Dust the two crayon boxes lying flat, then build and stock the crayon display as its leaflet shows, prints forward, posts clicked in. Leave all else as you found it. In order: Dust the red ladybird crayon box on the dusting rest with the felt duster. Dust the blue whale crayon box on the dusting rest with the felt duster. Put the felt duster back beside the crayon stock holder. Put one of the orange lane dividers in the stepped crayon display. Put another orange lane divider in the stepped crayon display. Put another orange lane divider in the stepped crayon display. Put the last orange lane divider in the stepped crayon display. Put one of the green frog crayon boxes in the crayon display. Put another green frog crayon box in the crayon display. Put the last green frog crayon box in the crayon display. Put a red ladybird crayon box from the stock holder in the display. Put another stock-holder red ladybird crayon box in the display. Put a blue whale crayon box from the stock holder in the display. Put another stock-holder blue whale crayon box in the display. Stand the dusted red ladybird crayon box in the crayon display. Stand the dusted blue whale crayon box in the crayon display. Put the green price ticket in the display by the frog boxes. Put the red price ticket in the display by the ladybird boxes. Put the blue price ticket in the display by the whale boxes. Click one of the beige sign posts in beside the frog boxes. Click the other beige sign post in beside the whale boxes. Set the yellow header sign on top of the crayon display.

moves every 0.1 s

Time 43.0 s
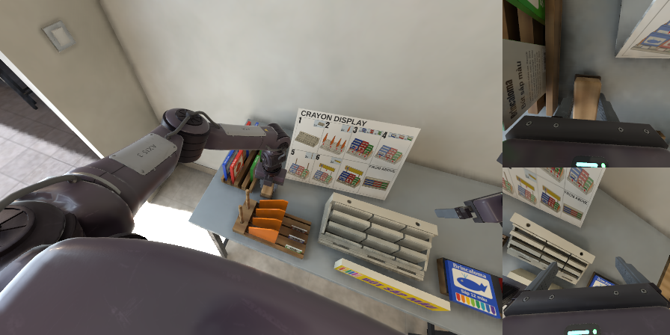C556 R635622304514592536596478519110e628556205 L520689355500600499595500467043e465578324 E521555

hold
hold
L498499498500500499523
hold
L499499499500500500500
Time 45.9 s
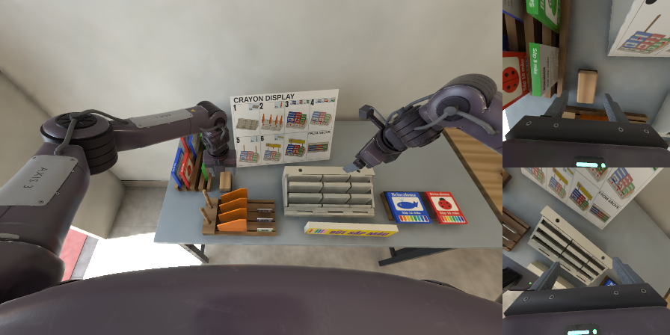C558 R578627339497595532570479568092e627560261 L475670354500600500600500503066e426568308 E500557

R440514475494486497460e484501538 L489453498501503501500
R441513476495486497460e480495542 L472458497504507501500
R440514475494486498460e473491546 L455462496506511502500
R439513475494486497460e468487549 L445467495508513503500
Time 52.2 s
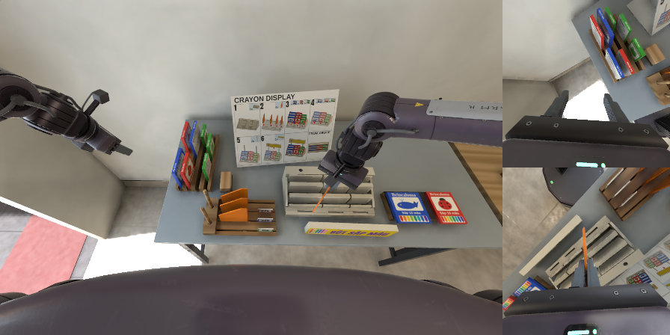C558 R563643324500600500422500563003e615540285 L403622349500592538582522447066e372547256 E500557

R560494515500478500500
R559493516500479500500
R557494515501479499500
R553494514501480499500
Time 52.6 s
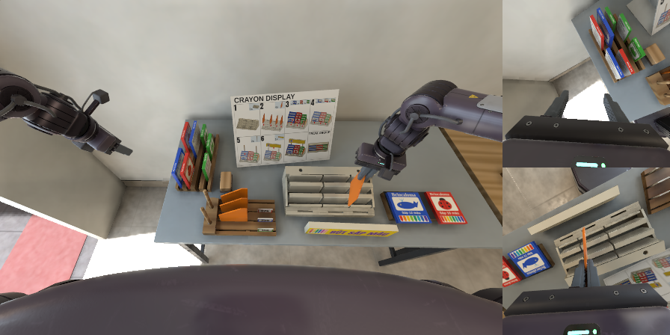C558 R592641332500600500405500531003e623541273 L403622349500592538582522447066e372547256 E500557

R548494513500483500500
R542495511500485500500
R536496509500486499500
R530497507501489499500
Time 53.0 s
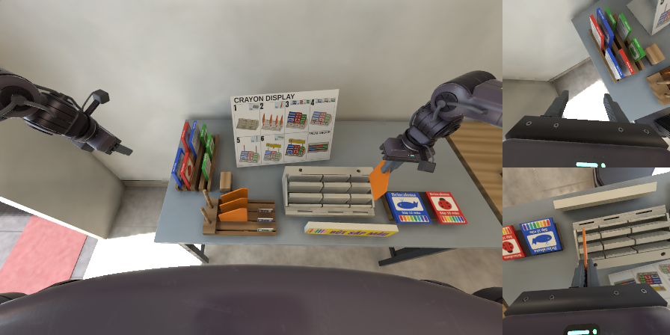C558 R610639337500600500400500509003e624541270 L402622349500592538582522447066e372547256 E500557

R523499505501492500500
R514504503500495500500
R505507501
R501505500
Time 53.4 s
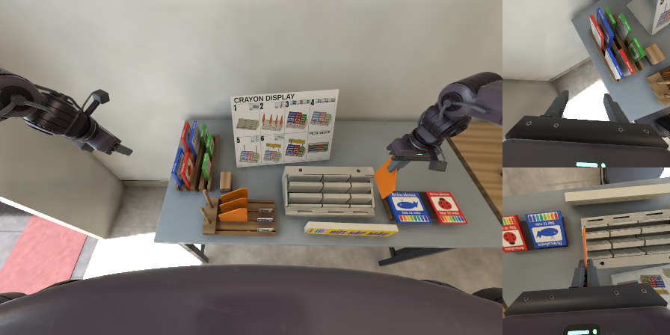C558 R615641339500600500400500503003e624541271 L402622349500592538582522447066e372547256 E500557

hold
R499499498
hold
hold
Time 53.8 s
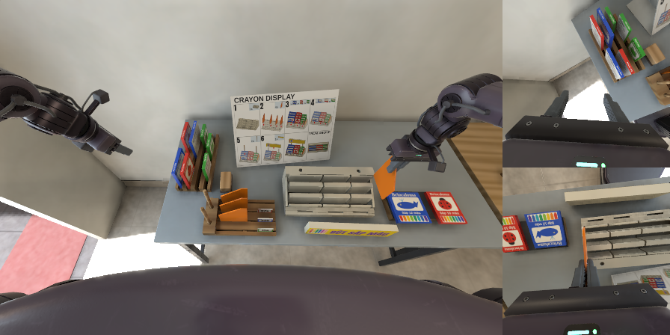C558 R615641338500600500400500503003e624542271 L403622349500592538582522447066e372547256 E500557

hold
hold
hold
hold
hold
R499499499
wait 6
R500500499500499500500
R501502499e499505503
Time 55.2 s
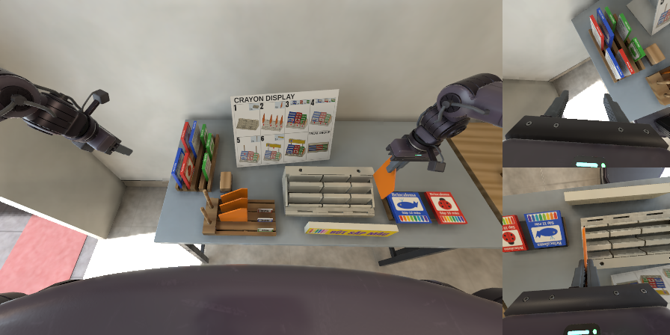C558 R615641339500600500400500503003e624542271 L403622349500592538582522447066e372547256 E500557

R501504499501499500500e500506501
R501505499e500506501
R501504499
R500504499
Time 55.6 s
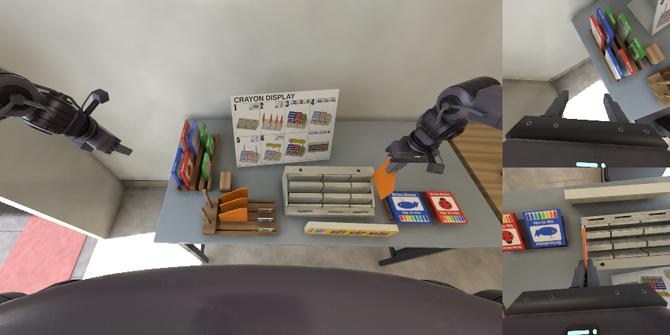C558 R615643339500600501400500501003e625544270 L402621349500592538582522447066e372547256 E500557

R499503499
L500500499
hold
hold
R500499499
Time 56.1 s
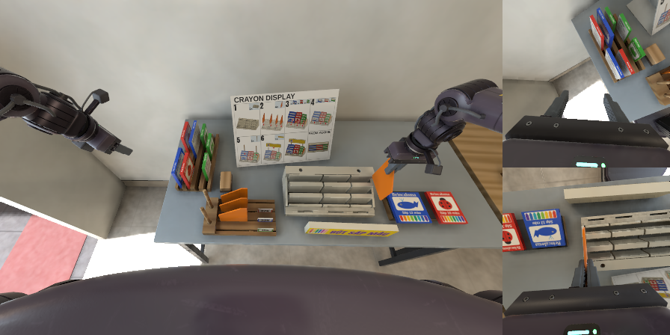C558 R615644339500600501400500501003e624544271 L403622349500592538582522447066e372547256 E500557

R500505499
R500515499
R500522499
R500524500
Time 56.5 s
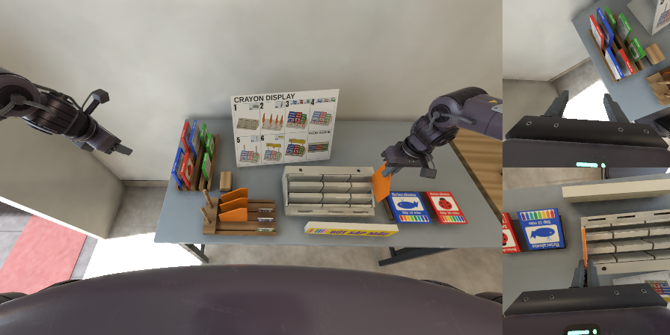C558 R615650339500600501400500501003e624546273 L403622349500592538582522447066e372547256 E500557

R500523500
R500522499
R500519499
R500514499
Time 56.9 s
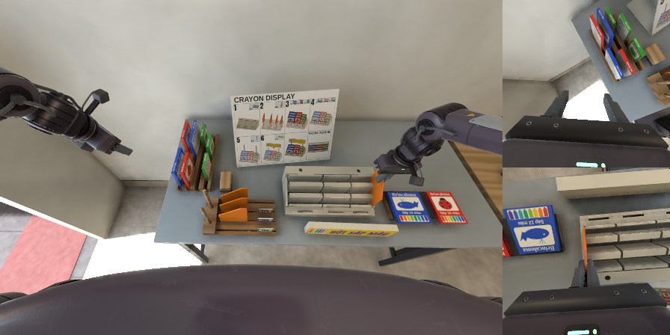C558 R615661339500600501400500501003e622550276 L403622349500592538582522447066e372547256 E500557

R500511499
R499511499
R500508499
R500503499
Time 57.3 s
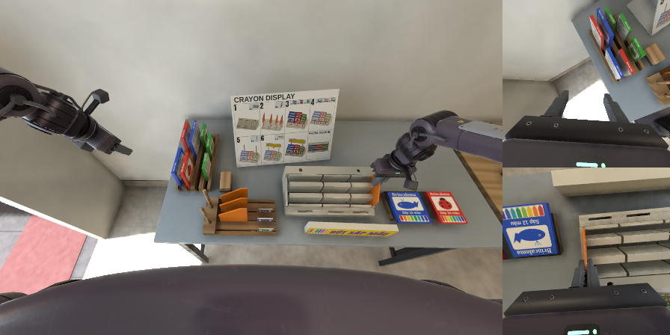C558 R615666339500600501400500501003e621552278 L403621349500592538582522447066e372547256 E500557

hold
hold
R500499498500500500515
hold
R500499499
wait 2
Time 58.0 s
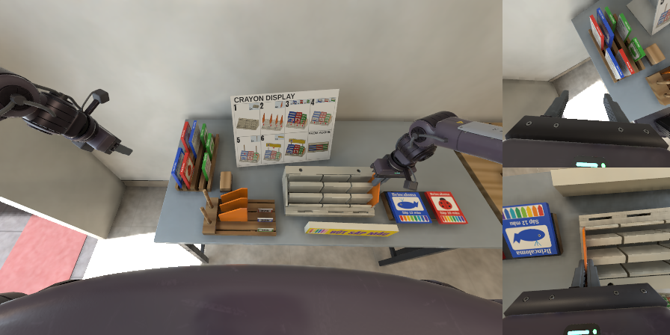C558 R615666339500600501400500501003e621552278 L403622349500592538582522447066e372547256 E500557

hold
hold
hold
hold
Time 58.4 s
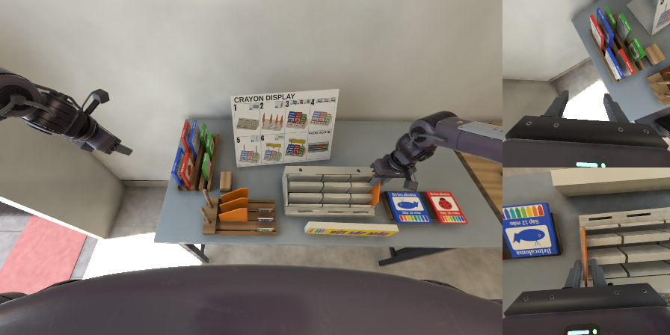C558 R615666339500600501400500501018e621552278 L403622349500592538582522447066e372547256 E500557

hold
hold
R500485499
R498472498
